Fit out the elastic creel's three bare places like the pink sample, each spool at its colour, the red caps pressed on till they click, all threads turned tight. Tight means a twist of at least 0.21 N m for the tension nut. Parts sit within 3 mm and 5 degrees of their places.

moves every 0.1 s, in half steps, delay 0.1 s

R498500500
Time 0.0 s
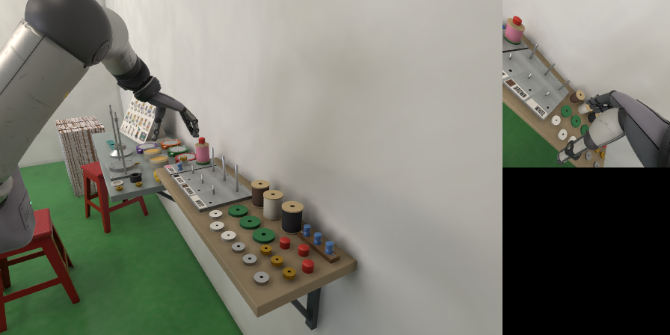C522 R453552435500600500589500546081t513490603i518589604m503590605r489590602e447494351

R498498502
R500496506504500500500
R503490514512498499500
R507484524522496499500e513506489
R510476533530494498500e519512485
R515466541540490498500e525516480
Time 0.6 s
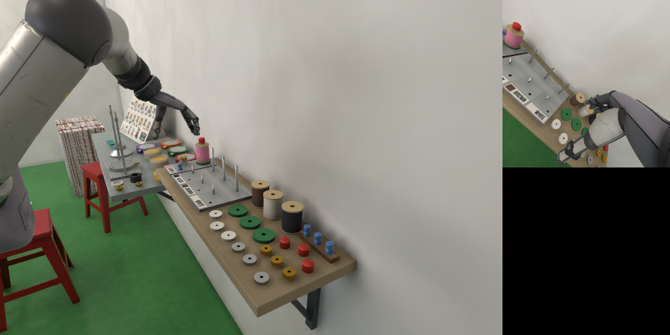C522 R453551437500600505588498547081t513490603i518589604m503590605r489590602e448494350

R515454549550488497500e529520476
R513440553558484498500e532522470
R509426556566480500500e536526466
R505414552570476502500e540532461
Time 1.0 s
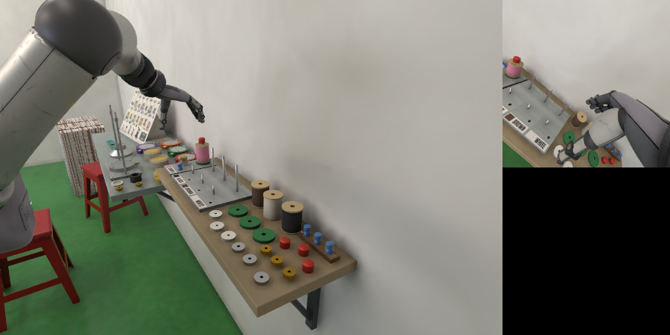C522 R456543447500594534584482550081t513490603i518589604m503590605r489590602e453498345

R499402544576470501500
R492392533578464503500
R485386515578458501500
R476386495574452501500e543550443
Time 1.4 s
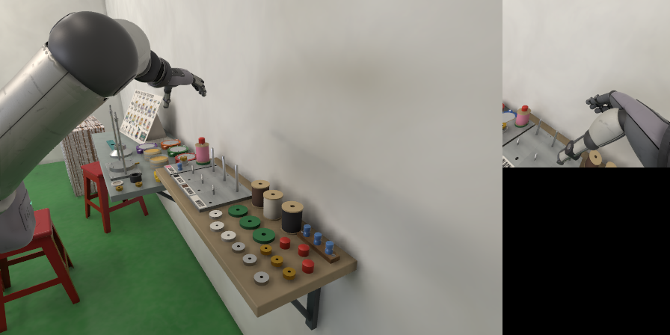C522 R456528455491576565578464552081t513490603i518589604m503590605r489590602e458502340

R468392474568446498500e538554438
R459406452560442494500e534556434
R454426433549438489500e532562432
R453452415537438484500e528566430
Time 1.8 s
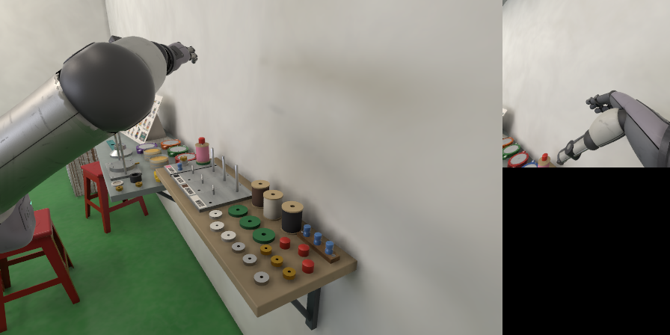C522 R451510453470546584563444554081t513490603i518589604m503590605r489590602e465510331

R456484405523440479500e521566427
R464516398508444471500e516566427
R474548397492452466500e507564425
R490578398478462461500e501562426
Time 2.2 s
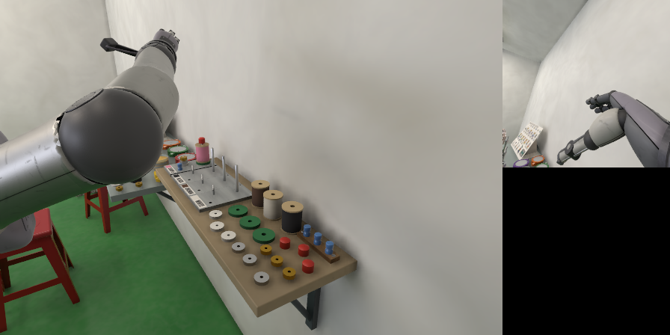C522 R443505436445537574533428561081t513490603i518589604m503590605r489590602e469523316

R508604401461476460500e495562426
R528622404451488459500e490556429
R548632407444502461500e484550431
R568636408438514462500e478542431
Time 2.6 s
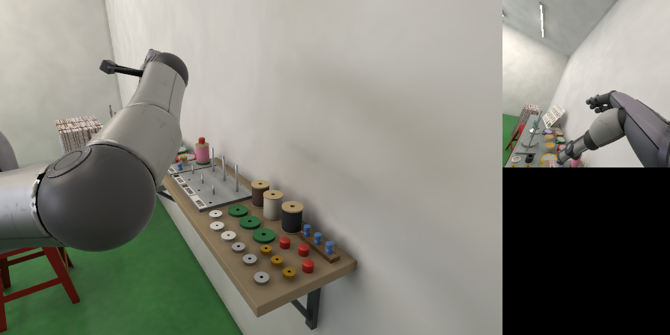C522 R444522419446562557508437577081t513490603i518589604m503590605r489590602e468532304

R584630407436528464500e476540439
R594622404434538466500e472532440
R600610402436546470500e473532446
R600596400440550474500e471524450
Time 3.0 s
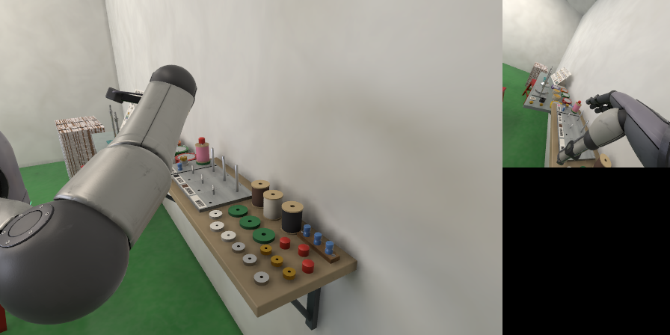C522 R459544403468587537512465593081t513490603i518589604m503590605r489590602e464538294

R598580400446554475500e471520454
R590564402454554477500e471516460
R578550407461552480500e474514466
R567538416467546482500e476512469
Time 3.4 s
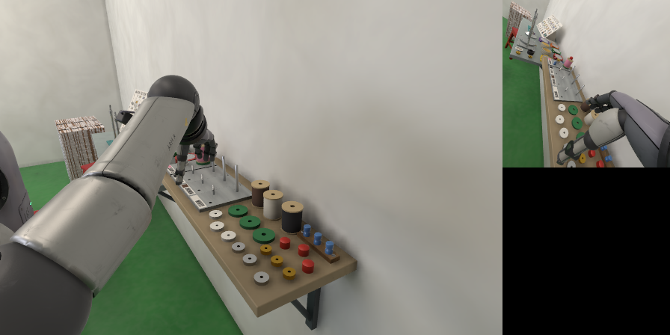C522 R475557386488598516536489593081t513490603i518589604m503590605r489590602e459542287

R554526429473540486500e481506477
R543518443479532487500e485504483
R530512460485524491500e489502489
R517506477490514495500e496504494
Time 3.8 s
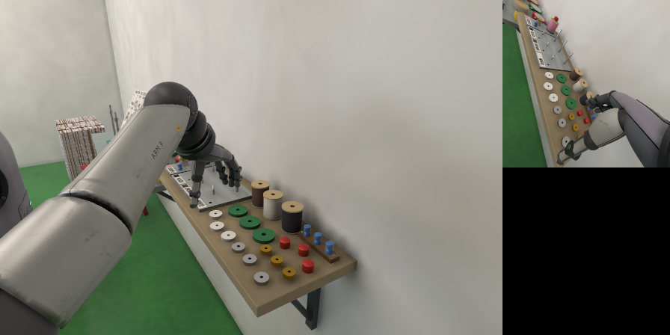C522 R484562375497600504554498584081t513490603i518589604m503590605r489590602e457542284

R507502490
hold
hold
hold
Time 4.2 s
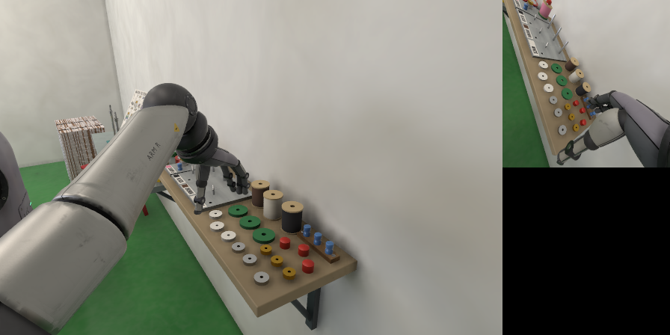C522 R487563372500600500559500581081t513490603i518589604m503590605r489590602e456543284

hold
hold
R496498504
hold
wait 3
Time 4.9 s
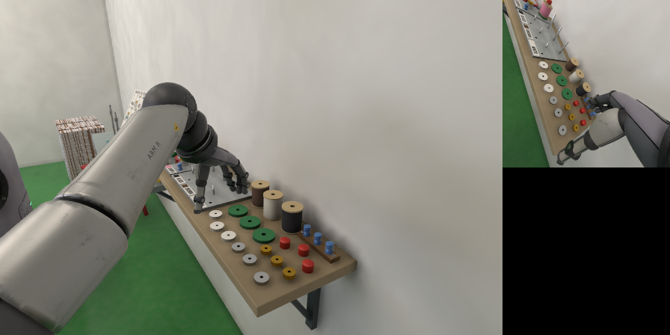C522 R486563372500600500559500581081t513490603i518589604m503590605r489590602e457543284

B500502499
B502508495
B504517489
B507528481
B509539475
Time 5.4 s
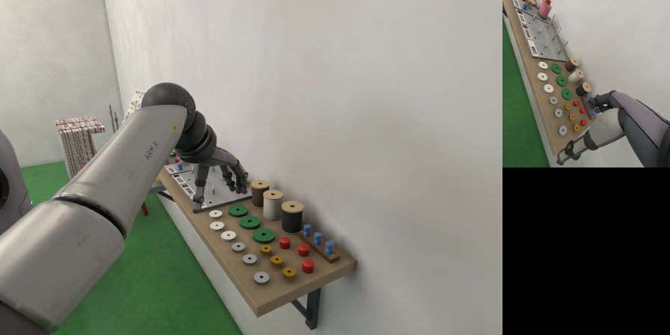C522 R486563373500600500561500579081t513490603i518589604m503590605r489590602e453543288

B511548469
B513555465
B515560460
B517564457
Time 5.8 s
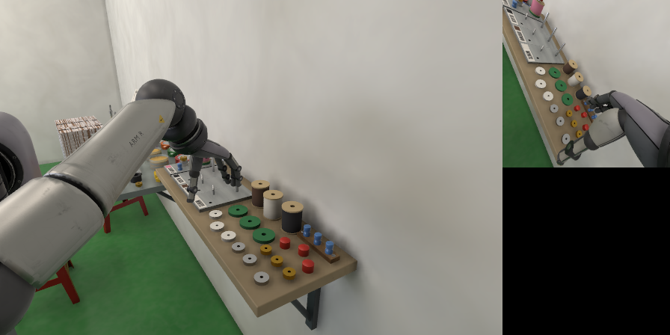C522 R481563384500600500568500574081t513490603i518589604m503590605r489590602e440543302

B517567456
B517568456
B517567456
B517564457
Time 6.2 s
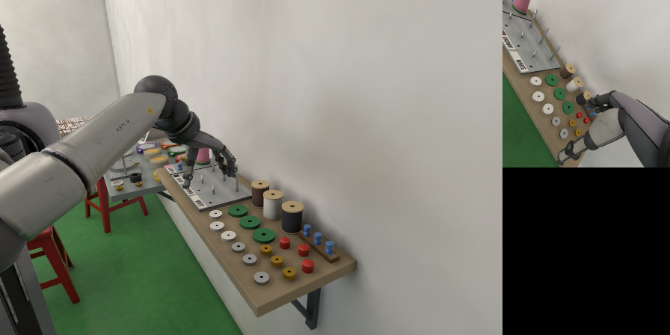C522 R478563398500600500577500564081t513490603i518589604m503590605r489590602e426543322

B515560460
B513555464
B512548469
B510539474
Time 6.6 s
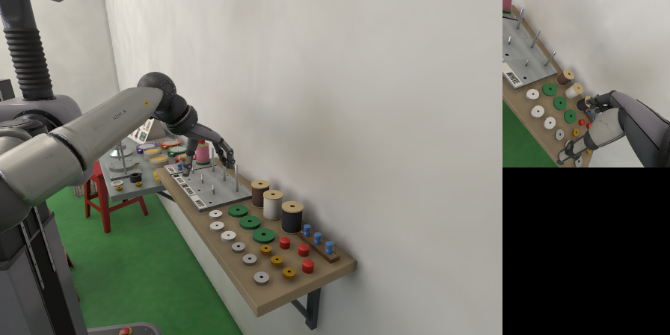C522 R476563409500600500583500556081t513490603i518589604m503590605r489590602e418543336

B507529480
B504519487
hold
hold
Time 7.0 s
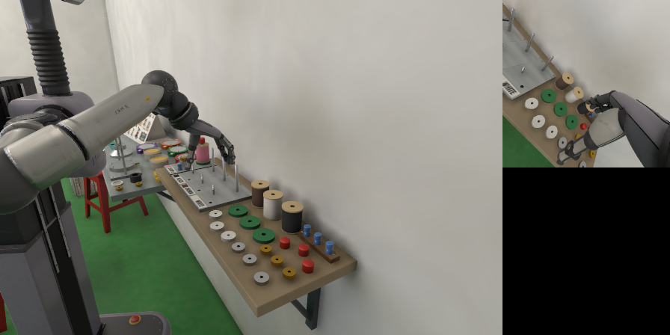C522 R476563416500600500586500551081t513490603i518589604m503590605r489590602e414543347

hold
hold
hold
hold
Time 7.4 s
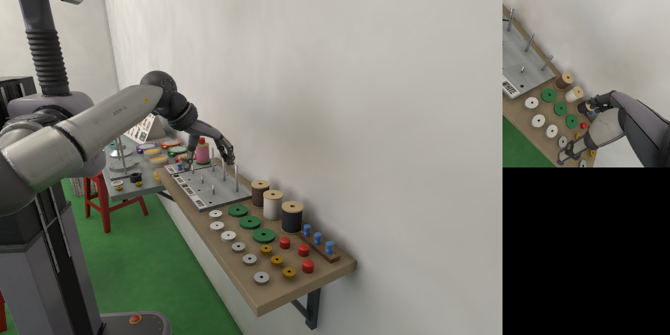C522 R476563415500600500586500551081t513490603i518589604m503590605r489590602e414543346

hold
hold
hold
Ri499500500m500496500r500499500
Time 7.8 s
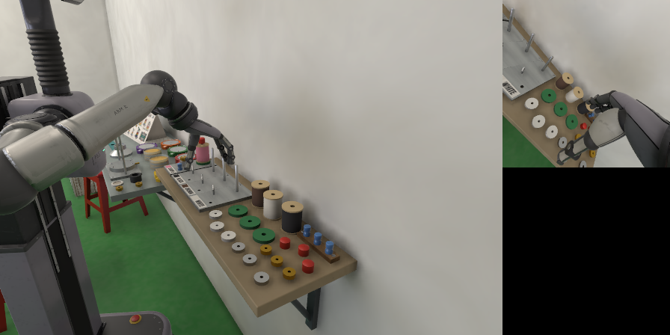C522 R476563415500600500586500551081t513490603i518589604m503590605r489590602e414543346

Ri498500500m500476497r500485501
Ri496500500m501455480r500459492
Ri496500500m501454466r502447467
Rm501471461r502460457
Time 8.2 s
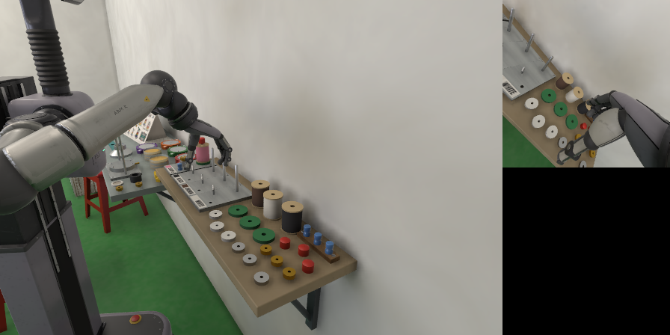C522 R476563415500600500586500551066t513490603i514589604m504548589r489551595e414543346

Rm501489475r502482464
hold
Rm501499496
R500496502t500503501i500496501r500500496
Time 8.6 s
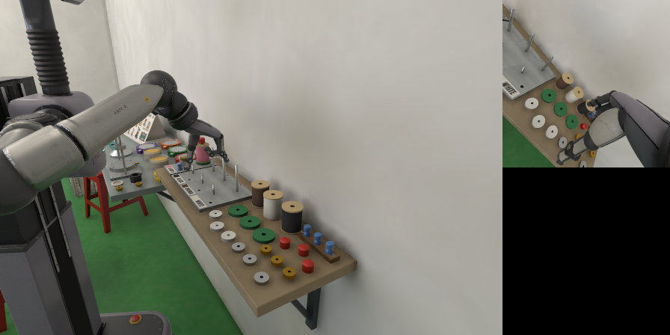C522 R476563415500600500586500551060t513489603i513588604m505537564r491533559e414543346

R506482502502502500500t500505501i500495501m500500499
R516468501504506502500t500504501i500495501
R542498499510514503500t500506501
R566548498516524503500t500508502i500498501m500500499r500500499
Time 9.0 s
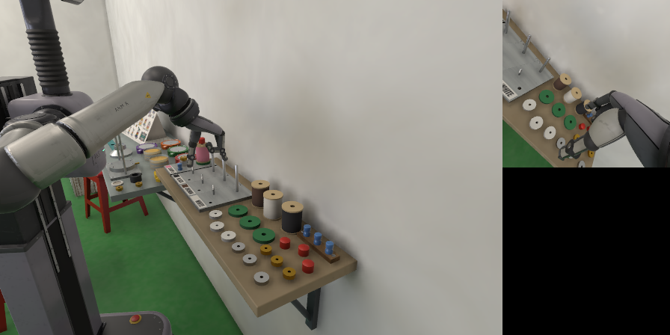C522 R478560415499600502588500548051t513494604i513579607m505537563r491533556e416542347

R586598497522534505500t500503500i500504499m500500499
R594622494526542506500t500505501i499500500
R594632494528546506500t500516501i500487501m500500498r500500498e525542514
R592636494530548506500t500498499i500502499m500500501r500501500e529546518
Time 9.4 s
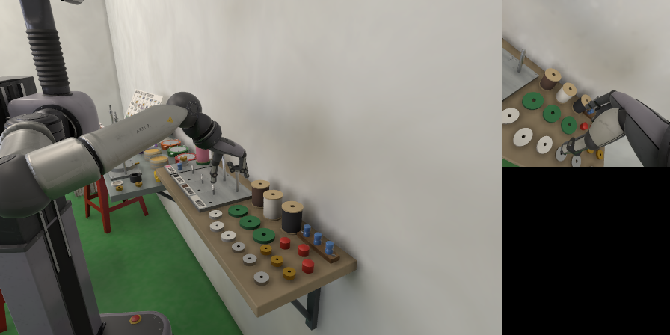C522 R491574415497599514595498532046t513500605i513580607m505537562r491533555e418545348

R588638495528546506500t500502500i500499500m500500501e531552522
R582634493526542504500t500510499i500492500m500500499r500501499
R562620496520532505500t500498499i500502499m500500501r500500501
R540598498514522503500t500504500i500496500m500500498r500500499
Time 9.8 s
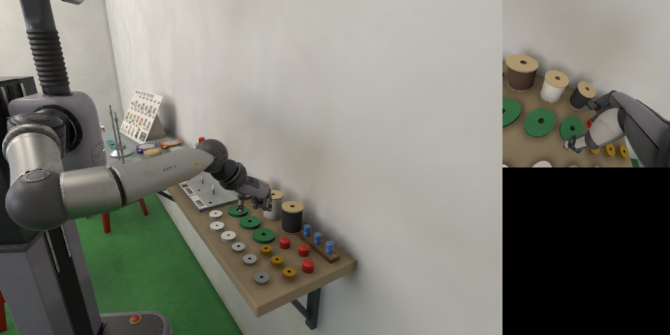C522 R506598414498595531600500506031t513510606i513570607m505537561r491534554e424554353

R520564501t500488499i500511498m500500501r500499501
R508536500502506500500
hold
R498504502500502498500
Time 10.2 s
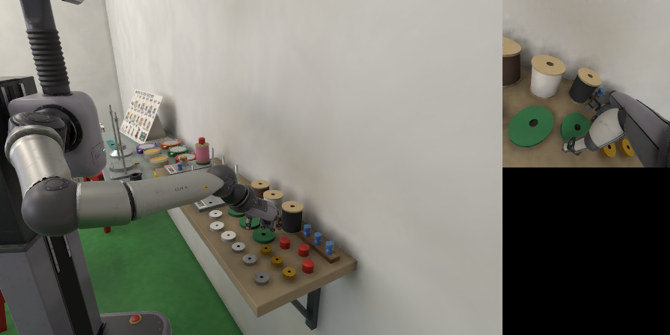C522 R509606414499594534600501500046t513500605i513580606m505537562r491534555e426557354

R498500502
hold
hold
R498512500500502500500t500503500i500497500
R498526498t500504500i500495500
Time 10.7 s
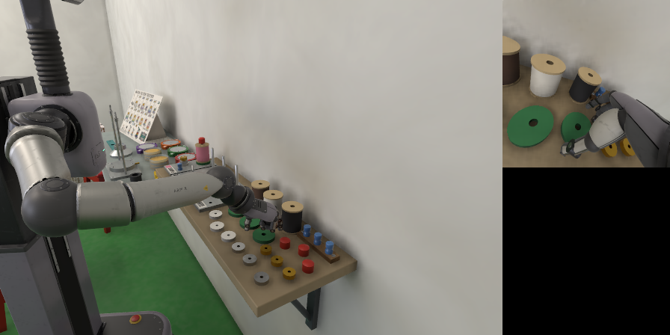C522 R509607414500594534600500500049t513498605i513581605m505537562r491533555e425557354

R498528498
R498520500500502500500t500504500i500496500
Rt500504500i500495500
hold
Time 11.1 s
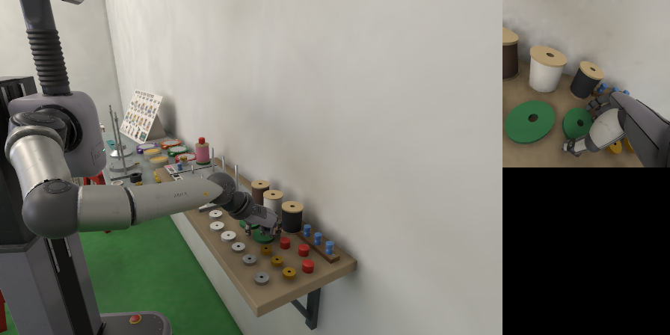C522 R509611414500594534600500499042t513502605i513576605m505537562r491533555e425558354

Rt500503500i500496500
Rt500503500i500495500
Rt500503500
Rt500503500i500495500
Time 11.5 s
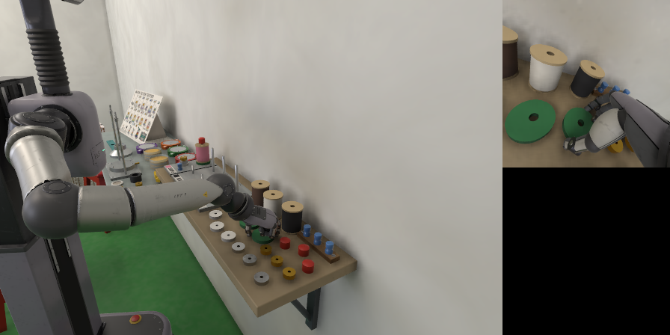C522 R509611414500594535600500498037t513504605i513571605m505537562r491533555e425558354

R500492500t499502500i500497500
R498482500t500509500i501491499m500500499r500501499
R498468502t500515499i501485498m500500497r500500497
R498458502t501518499i501483498
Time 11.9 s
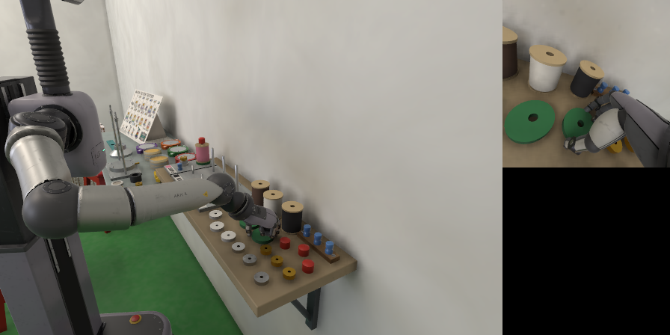C522 R509610414500594534600500498035t513505605i513569605m505537562r491534555e425558354

R498464504t501519498i501482497m500500497r500500498
R500476502t501519498m500500497r500500498
Rr500500498
Rm500500497r500500498
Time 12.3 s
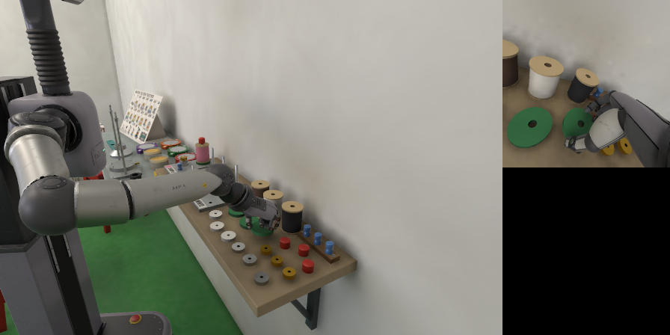C522 R509605414501594534600500498033t513507605i512568605m505537558r491534552e425556354

hold
Rm500500498r500501498
R497484508m500500498r500501498
R493456520500498500500e504494502
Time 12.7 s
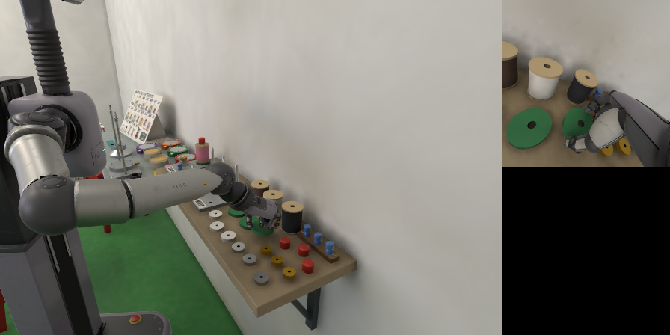C522 R509605414501594534600500498033t513507605i512568605m505537555r491534550e425556354

R485432551500496500500e512492507
R472422592500494500500m500501498r500501498e529488520
R462426627498492500500e544490533
R455432649498490500500e559492550
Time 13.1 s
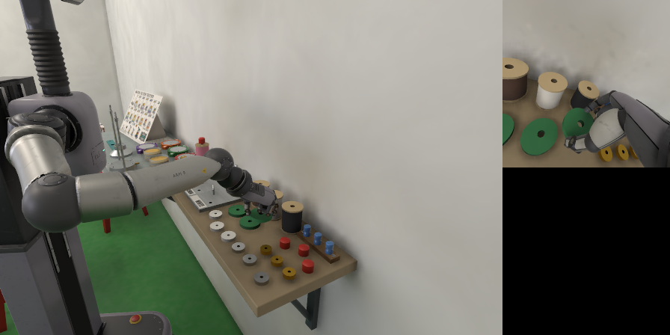C522 R506595423500594535600500500033t513507605i512568605m505537553r491535548e429554356

R454438659500490500500
R452440661500488500500
R452442661500490500500
R452442661500490500500e572482598
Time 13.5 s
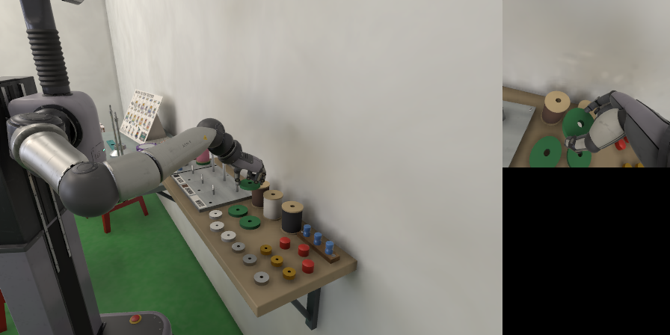C522 R499585448498594534600500506033t513507605i512568605m505538552r491536547e440552368

R455458647500492500500e562490596
R464486622500492500500
R473512586
R485522547
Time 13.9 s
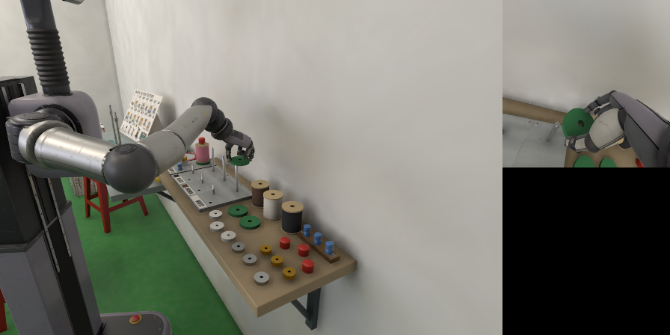C522 R492579468496594534599500510033t513507605i512568605m505538552r491536547e447551379

R493520520
R496512506
R498508502
hold
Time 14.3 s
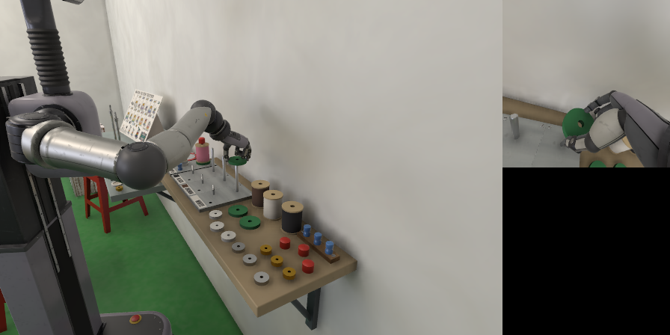C522 R491582474496594534599500512033t513507605i512568605m505538552r491536547e449552384

hold
hold
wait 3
R496498500
hold
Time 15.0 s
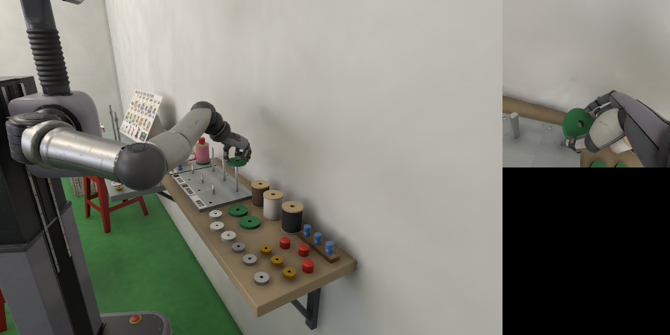C522 R491583474496594534599500512033t513507605i512568605m505538552r491536547e449552384

hold
hold
Rt499518498r500501500
hold
hold
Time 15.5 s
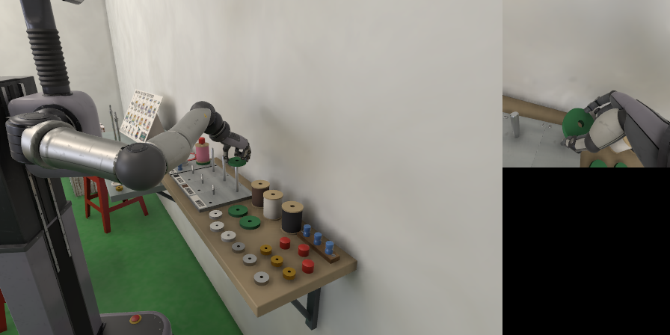C522 R490583474496594534599500512033t512507605i512568605m505538552r491536547e449552383

R496498502496500498500
R494498502492500497500
R492500502492500497500t502518498
R494502502
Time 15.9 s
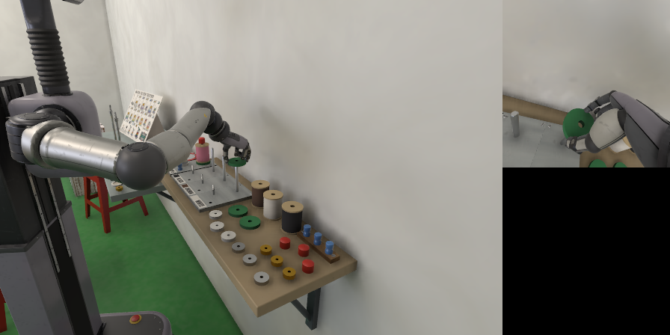C522 R490583474497595531599500512033t511507605i512568605m505538552r491537547e449551384

R496506502
R498514500
R498532500
R498554500
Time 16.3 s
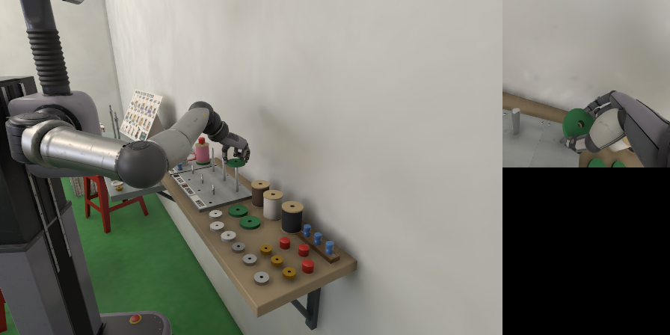C522 R490584474497595530599499512033t512507605i512568605m505538552r491537547e449552384

R498584502e494544498
R498606502e492556502
R498606502e490556501
R498588502
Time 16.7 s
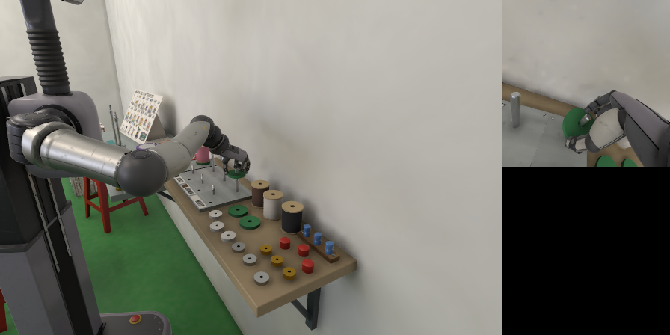C522 R490596474497595530599499512033t512507605i512568605m505538552r491537547e449557384

R498558500
R498532502
R498514500
hold
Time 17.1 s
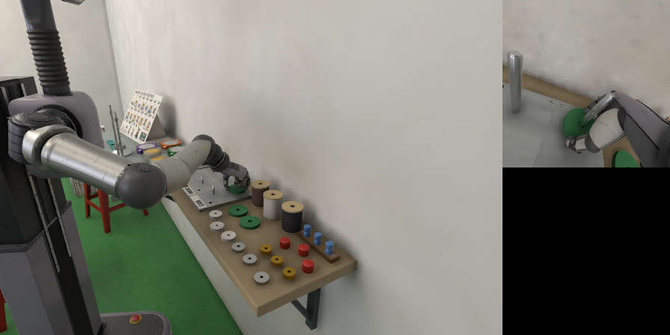C522 R490608474497595530599499512033t512507605i512568605m505538552r491537547e447563384

hold
hold
R500500502t501514499i502486498
R500498502t500505500i500495500
Rt500499500i500501500
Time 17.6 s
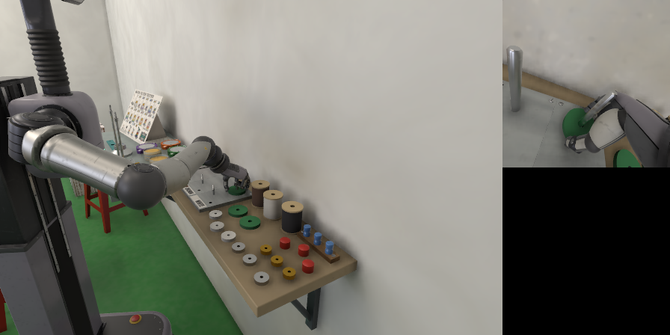C522 R490608474497595530599499512033t513507605i513568605m505538552r491537547e447563384

R498496502t500498500i500502500
Rt500497500i500503500
R498494502t500496500i500504500
R498490502t500492500i500509500m500499504r500499504
R500480500t500496500m500498506r500497505
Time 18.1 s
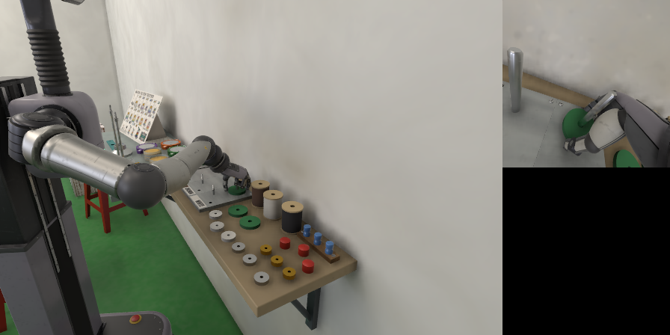C522 R490607474497595530599499512042t512502605i512574605m505538553r491536547e448563384

R500456498500504500500m500499506r500498505
R499428490500508500500m500500506r500499505
R498406464502514500500e494462470
R498404434504518500500m500500503r500500503e481462447
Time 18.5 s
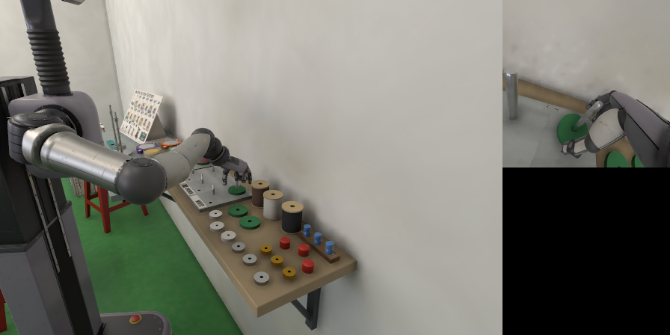C522 R490600473498595530600499509046t513499605i512579605m505536560r491534553e448560384

R500434396504522500500m500500502e461472420
R502478374504526500500e444492407
R500534376504526502500
R500574396504524502500
